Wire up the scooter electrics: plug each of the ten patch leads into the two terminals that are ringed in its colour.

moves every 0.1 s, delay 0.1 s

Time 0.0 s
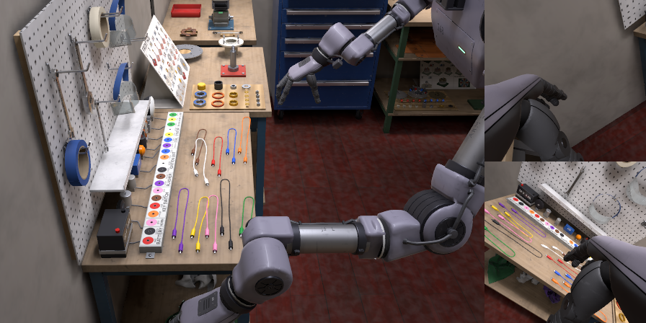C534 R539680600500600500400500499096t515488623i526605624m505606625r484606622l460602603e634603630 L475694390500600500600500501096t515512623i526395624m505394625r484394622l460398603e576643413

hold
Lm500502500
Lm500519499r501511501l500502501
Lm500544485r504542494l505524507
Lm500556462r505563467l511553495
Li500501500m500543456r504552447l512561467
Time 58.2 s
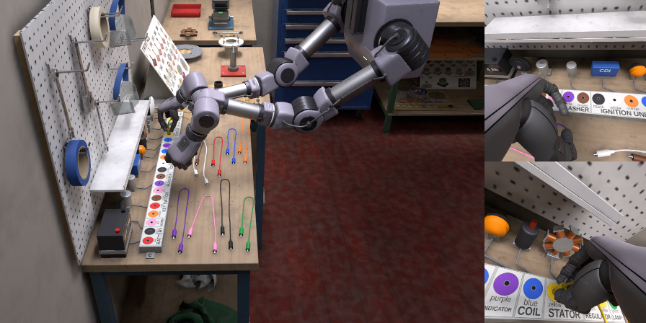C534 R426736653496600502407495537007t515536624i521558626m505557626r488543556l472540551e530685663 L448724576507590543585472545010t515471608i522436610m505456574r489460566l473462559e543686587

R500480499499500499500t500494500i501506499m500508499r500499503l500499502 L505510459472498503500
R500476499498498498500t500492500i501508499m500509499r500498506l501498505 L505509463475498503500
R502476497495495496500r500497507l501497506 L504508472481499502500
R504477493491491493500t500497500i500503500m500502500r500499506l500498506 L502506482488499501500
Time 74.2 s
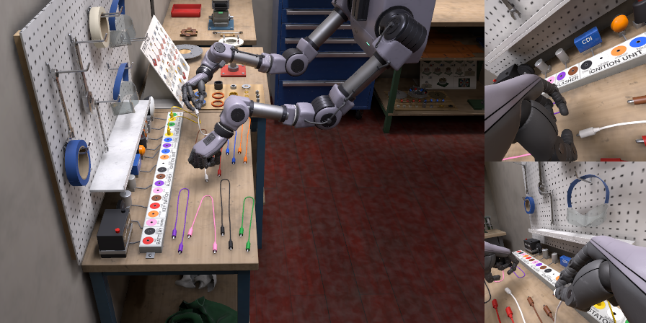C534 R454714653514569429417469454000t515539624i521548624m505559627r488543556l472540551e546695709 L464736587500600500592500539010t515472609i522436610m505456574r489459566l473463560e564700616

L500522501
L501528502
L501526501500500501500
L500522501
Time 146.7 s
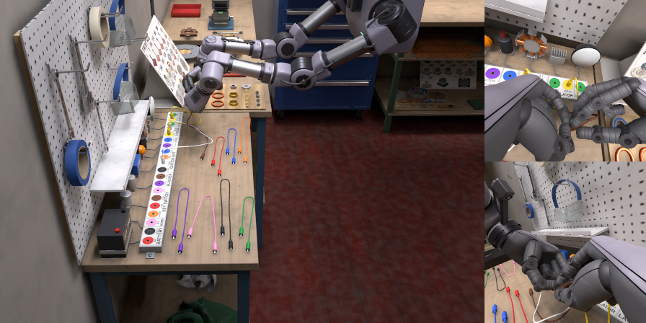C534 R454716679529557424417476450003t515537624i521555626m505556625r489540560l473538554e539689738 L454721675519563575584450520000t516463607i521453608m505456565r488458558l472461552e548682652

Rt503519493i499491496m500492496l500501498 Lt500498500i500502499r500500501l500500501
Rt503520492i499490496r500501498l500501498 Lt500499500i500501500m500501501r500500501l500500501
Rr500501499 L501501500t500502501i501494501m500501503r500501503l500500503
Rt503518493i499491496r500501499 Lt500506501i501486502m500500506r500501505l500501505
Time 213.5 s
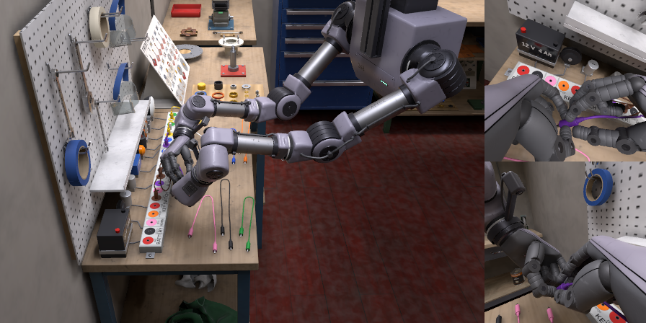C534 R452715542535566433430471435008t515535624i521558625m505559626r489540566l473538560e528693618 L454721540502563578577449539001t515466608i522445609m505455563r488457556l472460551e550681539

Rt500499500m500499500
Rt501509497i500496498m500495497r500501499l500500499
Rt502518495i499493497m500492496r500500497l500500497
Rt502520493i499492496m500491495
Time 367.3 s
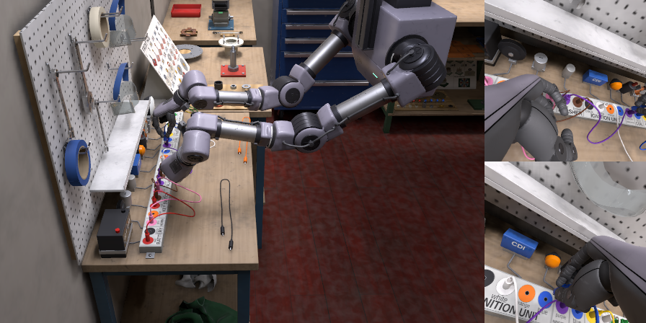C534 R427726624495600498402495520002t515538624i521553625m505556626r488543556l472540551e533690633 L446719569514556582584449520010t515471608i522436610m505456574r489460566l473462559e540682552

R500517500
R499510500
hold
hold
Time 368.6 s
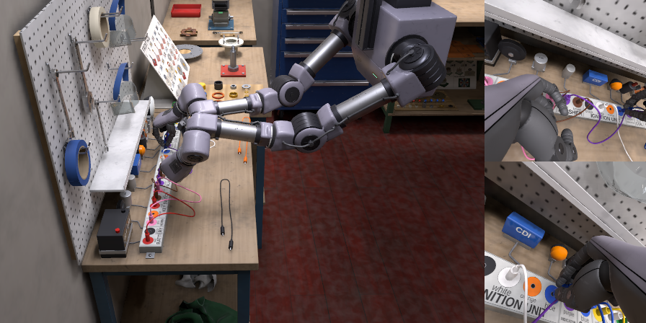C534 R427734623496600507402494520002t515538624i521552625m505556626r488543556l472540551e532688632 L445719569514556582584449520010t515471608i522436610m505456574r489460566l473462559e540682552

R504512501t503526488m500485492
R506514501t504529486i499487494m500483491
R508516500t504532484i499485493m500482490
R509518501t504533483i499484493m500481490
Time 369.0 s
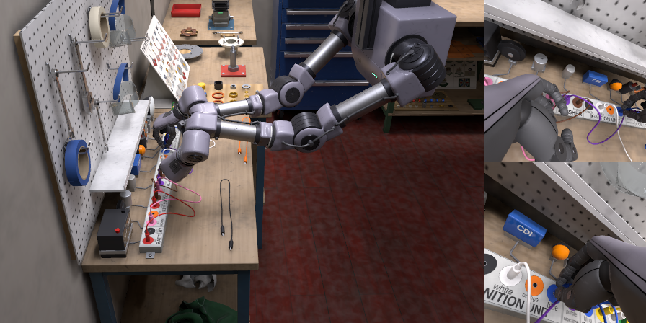C534 R426736623494600507402493520001t515538624i521552624m505556626r488543556l472540551e533689632 L445719569514556582584449520010t515471608i522436610m505456574r489460566l473462559e540682552

R509521501
R509520501
hold
hold
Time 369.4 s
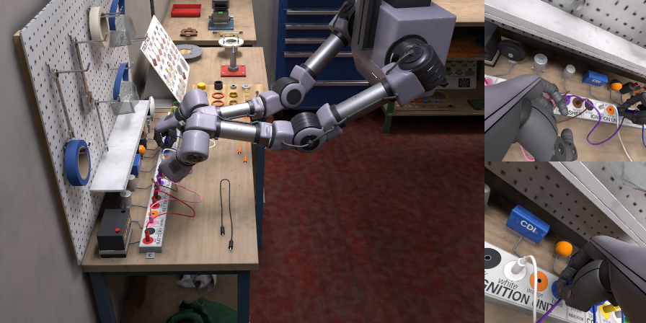C534 R427738623494600507402493520000t516542622i521548624m505560627r488543556l472540551e534690632 L445719569514556582584449520010t515471608i522436610m505456574r489460566l473462559e540682552

hold
R505509501
R503505501
R502502501t503520491i499493496m500483492r500499502l500499502
R501500501t501502499i501505500m500495496r500499505l500499504
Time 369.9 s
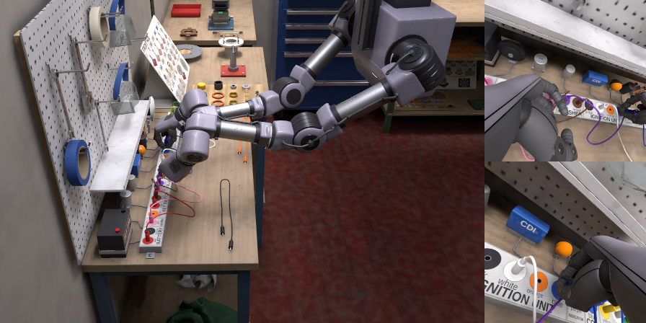C534 R427738623494600507402493520000t516542622i521550624m505560627r488543556l472540551e534690632 L445719569514556582584449520010t515471608i522436610m505456574r489460566l473462559e540682552

R500499501t500489502i501513501m500504498r500497507l501498508
R500498501t499486502i501513501m500504498r500498508
R499495502498500500500t498485502i501511501m500504498r500499508
R499492503495500500500t499493501m500502500r500500507l500500502
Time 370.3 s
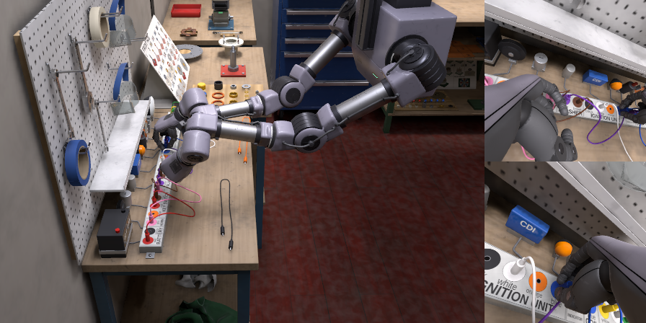C534 R427737623496600507402494520012t516535624i522560625m505563625r489540562l473538558e533689632 L446719569514556582584449520010t515471608i522436610m505456574r489460566l473462559e540682552

R498489504494500501500t500499500i500501500r500500503
R498489503494500501500r500500499
R499493501
hold
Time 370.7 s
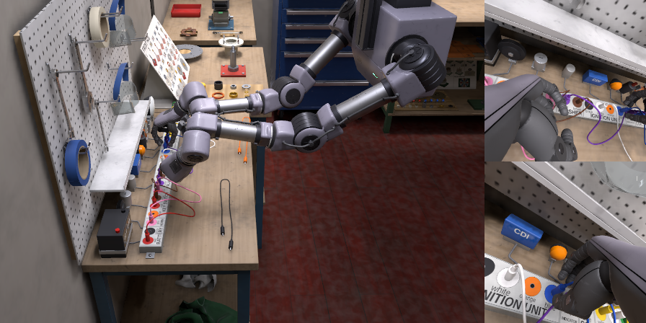C534 R427734624494600500402495520021t515529624i522565625m505565625r489540568l473538560e533690634 L446719569514556582584449520010t515471608i522436610m505456574r489460566l473462559e540682552

hold
R500500501t500502500i500499500m500498500
Rt500505500i500496500m500495500
hold
R500501500t500504500i500496500m500495500
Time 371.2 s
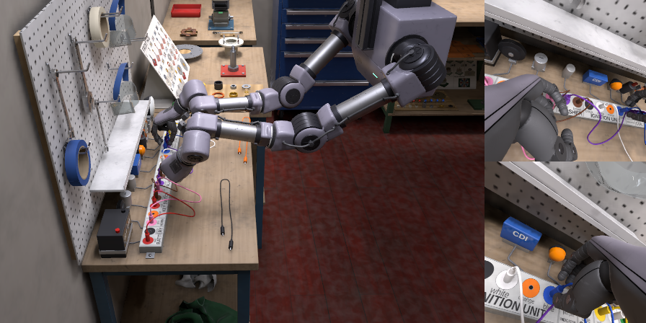C534 R427733624494600499402495520018t515531624i522563625m505563625r489540566l473538560e533690634 L446719569514556582584449520010t515471608i522436610m505456574r489460566l473462559e540682552

Rt500504500i500496500m500495500
Rt500504500i500496500m500495500
Rt500504500i500496500m500495500
R500501500t500504500i500495500m500495500
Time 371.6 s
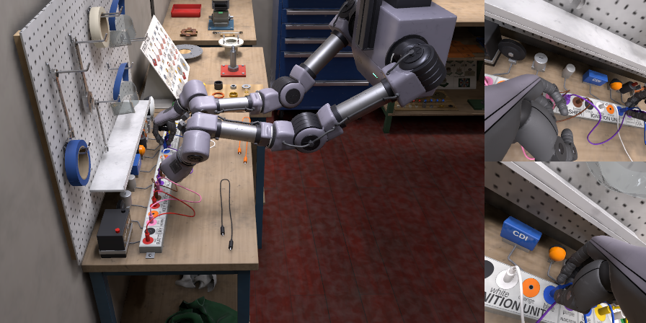C534 R427733624494600499402495520007t515536624i521558625m505557625r489540566l473538560e533690634 L446719569514556582584449520010t515471608i522436610m505456574r489460566l473462559e540682552

R501503500t500505500i500495500m500495500
R502505500t500499500i500495500
Rt500505498i500498499m500498498
R503506500t501509497i500497499m500497498r500500498l500500498
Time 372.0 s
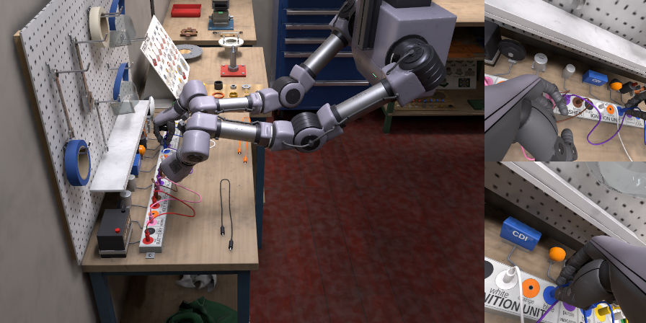C534 R426733624494600499402494520001t515537625i521554626m505553626r489540566l473538560e533691634 L445719569514556582584449520010t515471608i522436610m505456574r489460566l473462559e540682552

Ri500499499r500500497
Ri500498499l500500497
R502505500r500500497
R502505499
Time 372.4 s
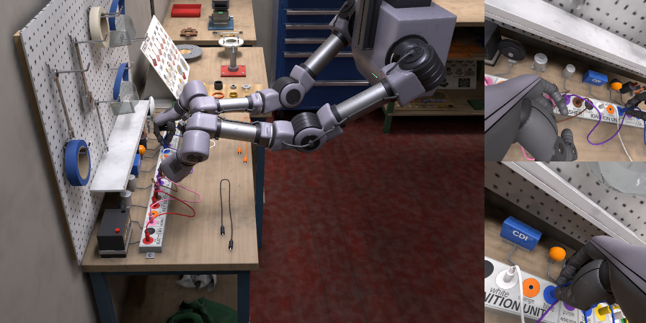C534 R427733624494600499402494520000t515539624i521555626m505553626r489540564l473538558e534691634 L445719569514556582584449520010t515471608i522436610m505456574r489460566l473462559e540682552

R502504498
R502506498499500499500
R504508498t500506498i500496499m500496498r500501499l500501499
R505511499
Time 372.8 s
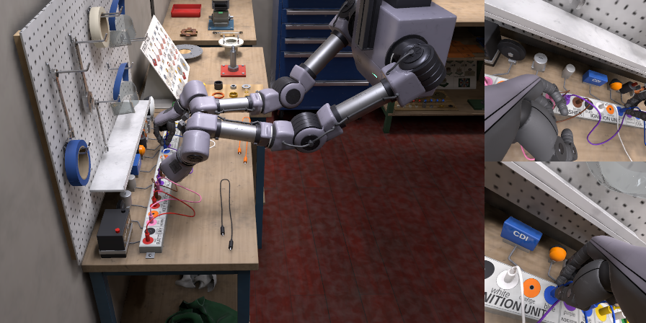C534 R426733624494600498402494520000t515539624i521555625m505553626r489540562l473538556e533691634 L445719569514556582584449520010t515471608i522436610m505456574r489460566l473462559e540682552

R506514499
R507516499
R509519500
R510521500
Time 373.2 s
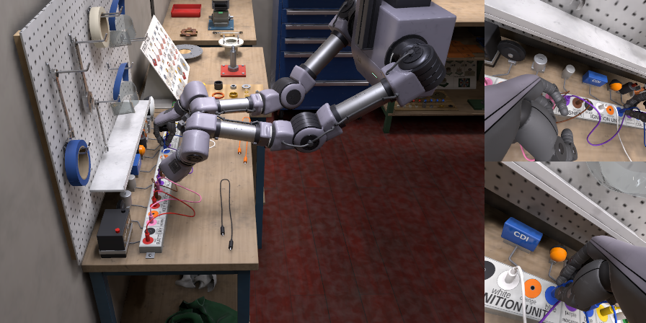C534 R426734623493600498402493520001t515538624i521555626m505553625r489541561l473539555e534691634 L445719569514556582584449520010t515471608i522436610m505456574r489460566l473462559e540682552

R511523500
R510520500
hold
R510520499
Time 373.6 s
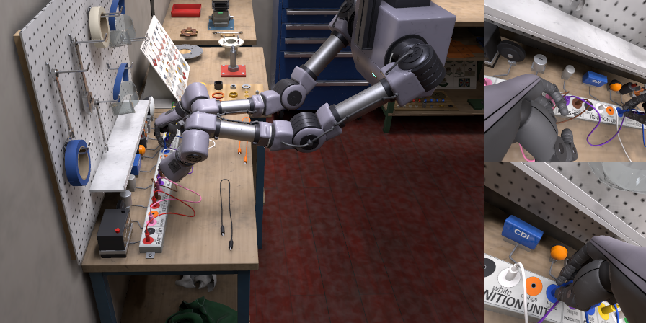C534 R427735624492600498402493520001t515538624i521556626m505554625r489541561l473539555e535693634 L445719569514556582584449520010t515471608i522436610m505456574r489460566l473462559e540682552

hold
hold
R508517499 L505503492495501501500
R506512499 L507504482489502503500
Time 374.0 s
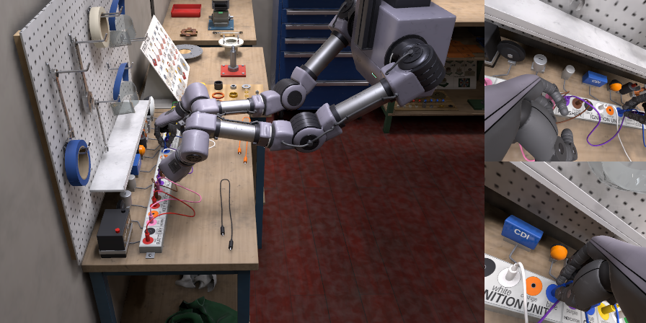C534 R427735624492600498402493520001t515539624i521556626m505554626r488541561l473539555e535693634 L445719568514557581584450520010t515471608i522436610m505456574r489460566l473462559e540682552

R503507500t500503499i500498499m500498499 L510506470482504506500
R501501500t500499500i500501500m500500499 L512507462477505507500
R500499500m500501500 L513509457474505508500
R500499500t500499500i500501500m500501500 L513509456472506508500
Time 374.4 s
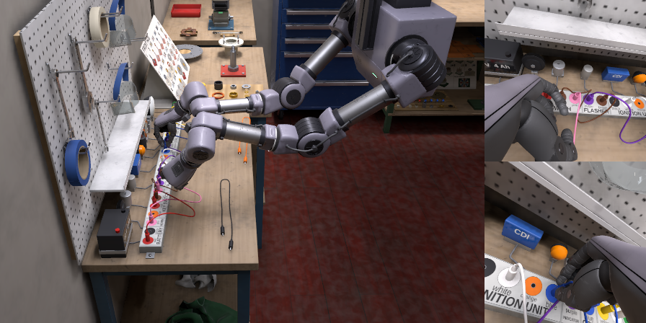C534 R427734624494600498402495520003t515538624i521556626m505555625r489541561l473539555e534691634 L448722555513577563589463527010t515471608i522436610m505456574r489460566l473462559e542685552

R500496500t500499500i500501500m500501500 L514509455472506508500
R500490500t500498500i500502500m500502500 L514508456472506507500
R500483498499499500500t500494500i501506500m500506500r500500501 L514508458473506507500
R501479496498497499500t500491500i501508500m500510500r500499503l500499502 L513507461475505506500
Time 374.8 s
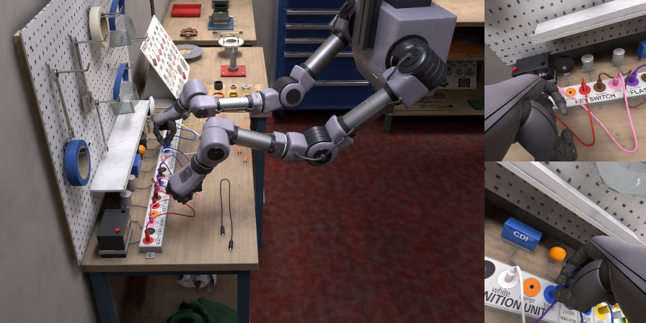C534 R427732624495600498402495520006t515536624i521558626m505556625r489541561l473539555e533691634 L454726535506596527594485529010t515471608i522436610m505456574r489460566l473462559e549693552

R502478492495493497500r500499504l500499503 L511506468479504504500
R504479486490489496500t500496500l500499503 L508505477485503503500
R505480481486486495500r500500502 L503502488492502502500
R507482476483482494500l500500501
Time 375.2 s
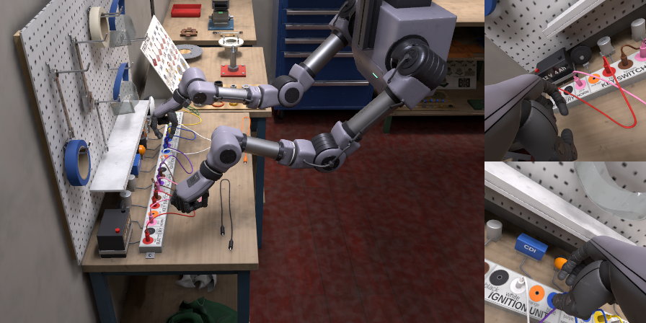C534 R428723619499599488400500509022t515529624i522565626m505565625r489540565l473538558e532690634 L457728522501600501597499526010t515471608i522436610m505456574r489460566l473462559e555698552

R508483473482480495500r500500501l500500501 L500500499499500500500
R508483472481479497500
R509485472481479498500
R509485472480479499500
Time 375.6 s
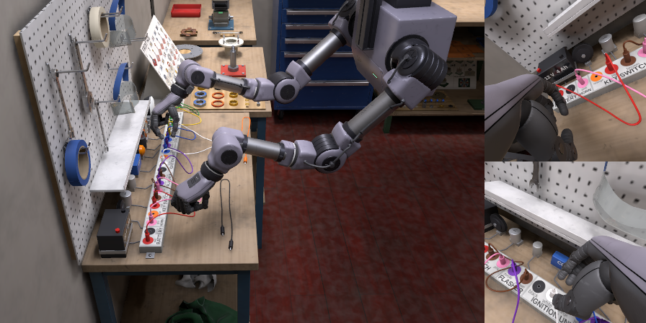C534 R432716607512593465402505480022t515528624i522565626m505565625r489540566l473538559e529688637 L458729522500600500597500526010t515471608i522436610m505456574r489460566l473462559e555699551

R509485473480479501500
R509485474479480502500
R510487477480481503500
R509490480482483503500
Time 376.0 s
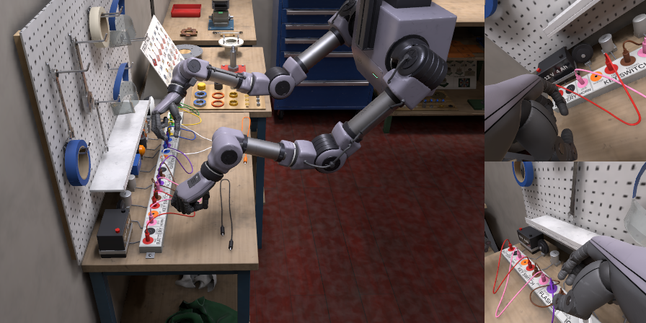C534 R436709595523581446412494453022t515528624i522566626m505565625r489540566l473538559e526686642 L457729522501600500597500526010t515471608i522436610m505456574r489460566l473462559e555699551

R507492484485487503500
R505495489490491502500
R503497494494495501500
hold
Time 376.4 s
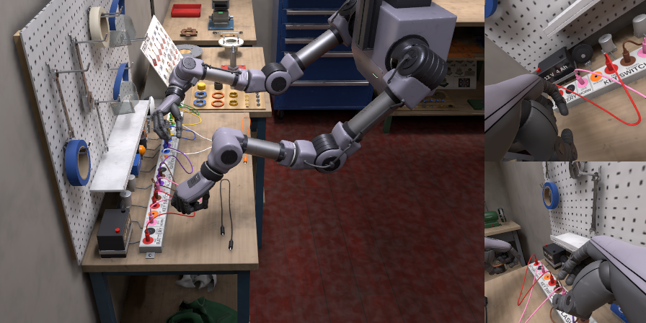C534 R439706589530572437422480440022t515528624i522566626m505565625r489540566l473538559e523683645 L458729522501600500597500526010t515471608i522436610m505456574r489460566l473462559e555699551

hold
hold
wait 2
B498497500
B495492499
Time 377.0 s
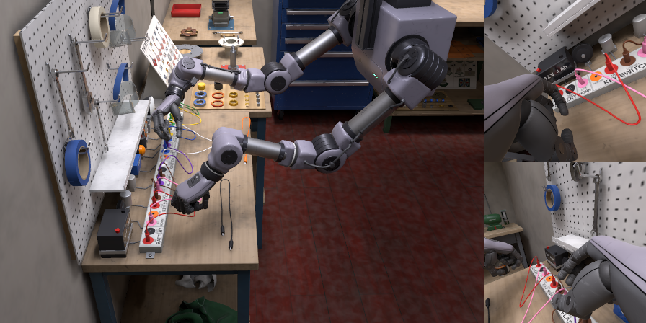C534 R439705589531571436423480440022t515528624i522566626m505565625r489540566l473538559e522683646 L457729522501600500597500526010t515471608i522436610m505456574r489460566l473462559e555699551

B490483498
B485474498
B480466497
B475459496
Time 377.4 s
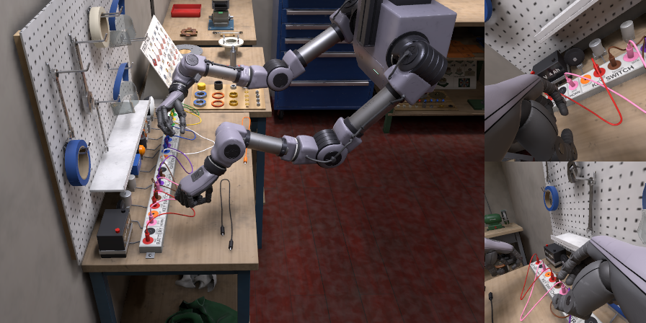C534 R442705597530571436422480440022t515528624i522566626m505565625r489540566l473538559e525683652 L460728531501600500597500525010t515471608i522436610m505456574r489460566l473462559e557699558

B471453496
B468447496
B466442495
B464440494
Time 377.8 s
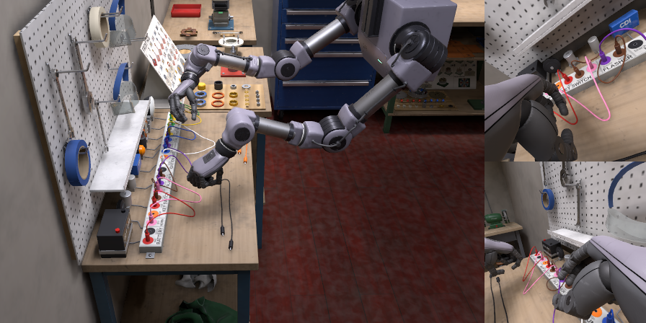C534 R451705621530571436422480441022t515528624i522566626m505565625r489540566l473538559e533683674 L467728554501600500597500524010t515471608i522436610m505456574r489460566l473462559e565699579

B463439494
B462437494
B463438495
B464440495
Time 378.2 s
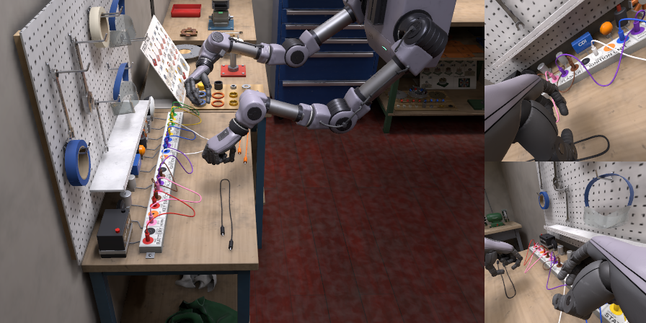C534 R461705652529571435421480443022t515528624i522566626m505565625r489540566l473538559e545683703 L477729585501600500597500523010t515471608i522436610m505456574r489460566l473462559e574699608

B466444495
B468448495
B471452495
B474457496
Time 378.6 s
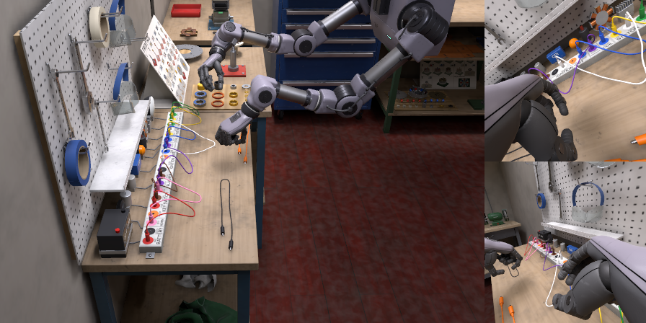C534 R471705679528571435420480444022t515528624i522566626m505565625r489540566l473538559e556683729 L486729612501600500598500521010t515471608i522436610m505456574r489460566l473462559e584699634

B479465497
B484474498
B489481498
B494490499
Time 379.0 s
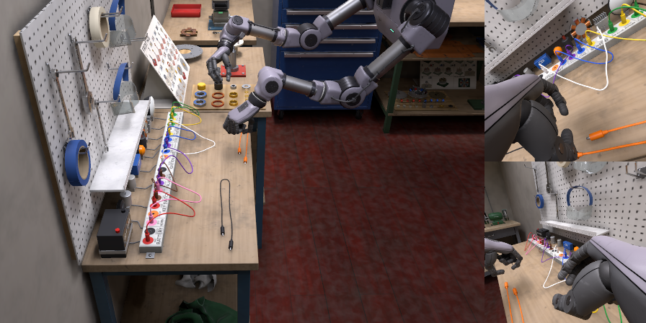C534 R478705696527571435419480445022t515528624i522566626m505565625r489540566l473538559e563683747 L492729628501600500598500520010t515471608i522436610m505456574r489460566l473462559e591699651

hold
hold
hold
hold
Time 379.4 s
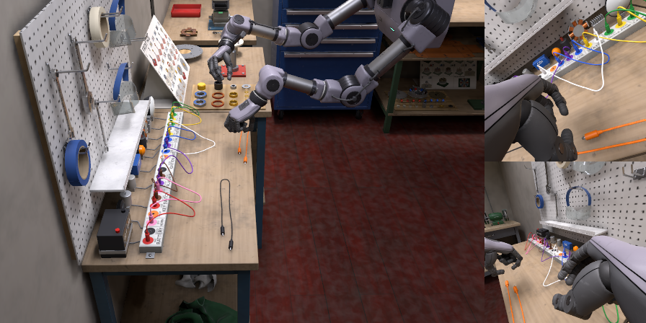C534 R478705697527571434419480445022t515528624i522566626m505565625r489540566l473538559e565683750 L493728629500600499598500520010t515471608i522436610m505456574r489460566l473462559e592699654

hold
hold
hold
L500515500500499500500
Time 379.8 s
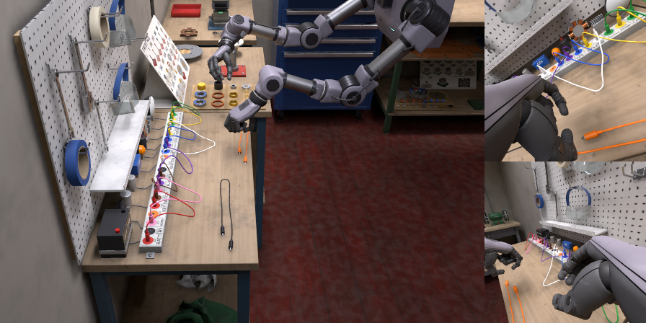C534 R478705697527571435419480445022t515528624i522566626m505565625r489540566l473538559e565683749 L493729630501600500598500520010t515471608i522436610m505456574r489460566l473462559e592699654

L499531499500497500500
L500542499500497500500
L499542498500497501500
L499535499
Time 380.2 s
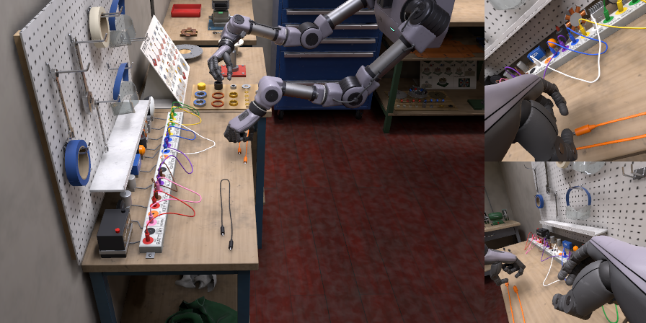C534 R478705697527571435419480445022t515528624i522566626m505565625r489540566l473538559e565683750 L492743629501600500597500524010t515471608i522436610m505456574r489460566l473462560e594701653

L500523500500499501500
L500515500
L500510500
hold
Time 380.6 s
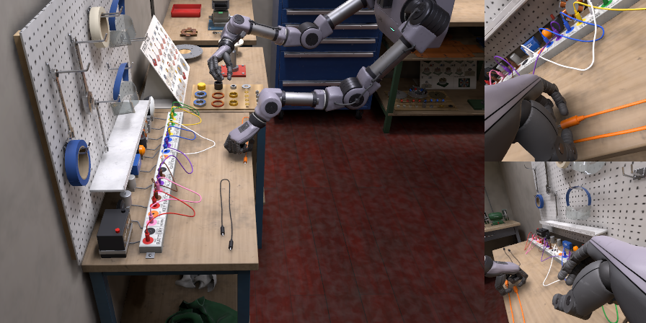C534 R478705697527571435419480445022t515528624i522566626m505565625r489540566l473538559e565683750 L492750629500600500597500525010t515471608i522436610m505456574r489460566l473462560e594701653

hold
L500501500
hold
hold
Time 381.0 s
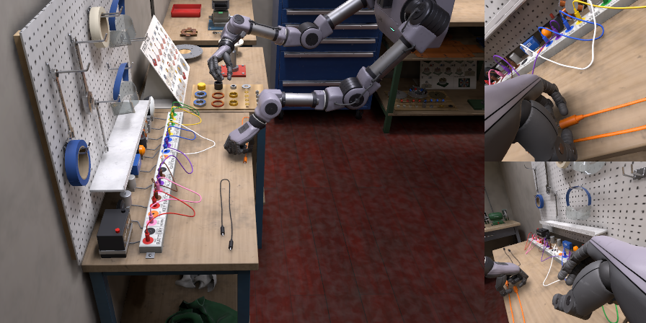C534 R478705697527571435419480445022t515528624i522566626m505565625r489540566l473538559e565683750 L492751629500600500597500525010t515472608i522436609m505456574r489460566l473462560e594701653

hold
hold
Lt500499500i500501500
L500501499t500495500i500504500
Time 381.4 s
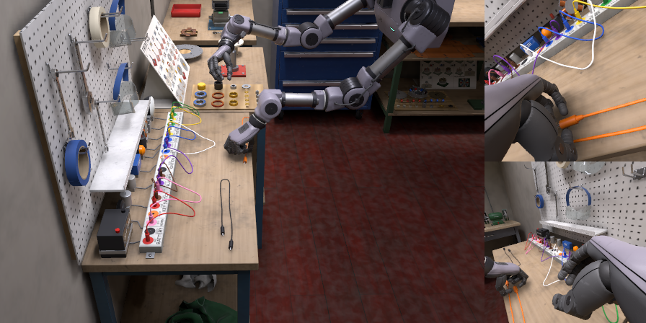C534 R478705697527571435419480445022t515528624i522566626m505565625r489540566l473538559e565683750 L492751629500600500597500525010t515472608i522436609m505456574r489460566l473462560e594701653

Li500505500
Li500505500
Lt500497500i500505500
Li500505500
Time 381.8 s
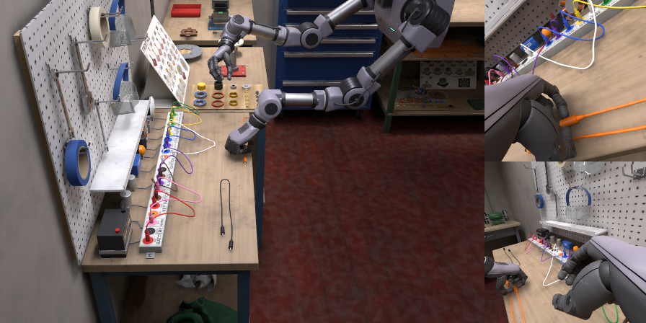C534 R478705697527571435419480445022t515528624i522566626m505565625r489540566l473538559e565683750 L492751629500600500597500525003t515468608i522442609m505456574r489460566l473462560e594701653

Lt500497500i500505500
L501500499t500500499i500501499
L501496500t501496499i500504498m500500499r500500499l500500499
L501492500t501493497i500507496m500500497r500500497l500500497
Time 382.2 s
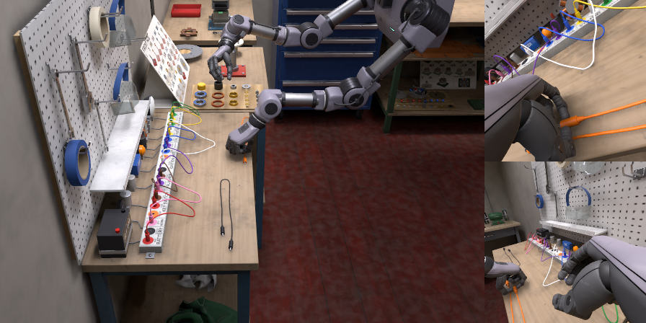C534 R478705697527571435419480445022t515528624i522566626m505565625r489540566l473538559e565683750 L492751629500600500597500525002t515467608i522444610m505456574r489460566l473462559e594701653

L499487500
L499485500t501493497m500500497r500500497
L500487500m500500497r500500497l500500498
L500491500m500500497l500500498
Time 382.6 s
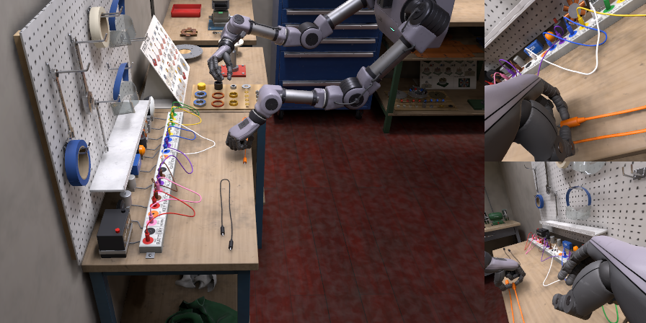C534 R478705697527571435419480445022t515528624i522566626m505565625r489540566l473538559e565683750 L492745629500600500597500525000t515466608i522445609m505456571r489460563l473462557e594701653

L500496500m500500497r500500497l500500498
Lm500500497r500499497l500500498
hold
Lm500500497r500499497l500499498
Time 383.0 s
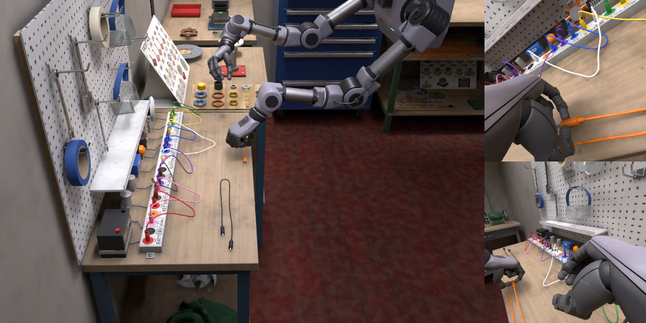C534 R478705697527571435419480445022t515528624i522566626m505565625r489540566l473538559e565683750 L492744629500600500597500525000t515466608i522445609m505456567r488459559l473462554e594701653

L500499502501499499500
L497494513507498498500
L493488527513497496500m500499498r500499499l500499499
L490483541519496495500
